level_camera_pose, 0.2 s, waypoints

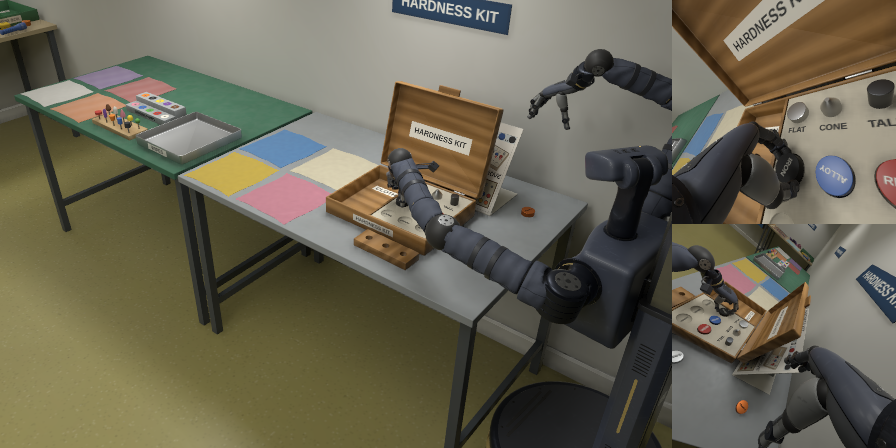R 625 763 1722, 0 100 0, -69 0 72, 96, tips 15 -12 123, 21 106 124, 4 106 125, -13 107 122, -28 104 102. L 208 1051 1754, 0 100 0, -10 0 -99, 36, tips 15 -20 124, 24 -71 126, 6 -71 125, -10 -43 56, -22 -42 51. Base. Camera 1123, -1 55 84, 100 1 0
R656691680500600500431500572096t500500500i500500500m500500500r500500500l500500500 L552763689500600500490500401036t500500500i500500500m500500500r500500500l500500500 B500500500

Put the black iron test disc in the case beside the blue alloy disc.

L552763688500600500489500401021t501494499i500504499m500504499l501501500
